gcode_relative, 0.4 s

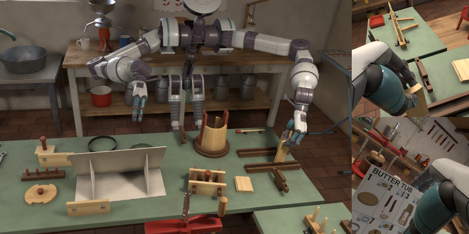R 777 -430 312, 39 -13 -91, 90 -15 40, 119, tips 21 -14 152, 30 130 154, 6 130 155. L 888 311 184, -3 -34 -94, -100 -1 4, 7, tips 21 -43 152, 33 -72 154, 9 -70 154. Base. Camera 2053 -515 1121, -83 17 -54, 17 98 5

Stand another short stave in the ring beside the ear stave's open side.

T2 G91 G1 X-35.7 Y-56.4 Z63.7 A0.0 B0.2 C2.4 S0.0
